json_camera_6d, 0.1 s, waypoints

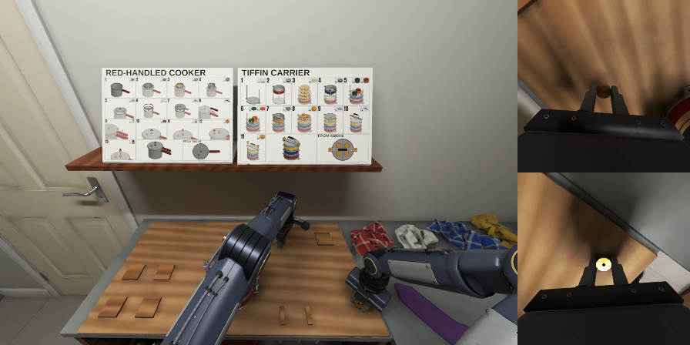R 335 439 622, 0 86 51, 61 41 -68, 26. L 98 299 792, 0 86 51, -53 44 -73, 25. Base. Head 0 31. Camera 722, 0 -86 -51
{"right": {"position": [0.335, 0.439, 0.622], "rotation": [0.793, -0.309, 0.525, 0.609, 0.407, -0.680], "gripper": 0.026}, "left": {"position": [0.098, 0.299, 0.792], "rotation": [0.846, 0.273, -0.458, -0.533, 0.435, -0.726], "gripper": 0.025}, "base": [0.000, 0.000, 0.000], "head": [0.001, 0.537]}

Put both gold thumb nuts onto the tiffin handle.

{"right": {"position": [0.327, 0.414, 0.608], "rotation": [0.795, -0.306, 0.523, 0.606, 0.411, -0.681], "gripper": 0.000}, "left": {"position": [0.066, 0.286, 0.753], "rotation": [0.922, 0.198, -0.331, -0.386, 0.474, -0.792], "gripper": 0.000}, "base": [0.000, 0.000, 0.000], "head": [-0.002, 0.540]}
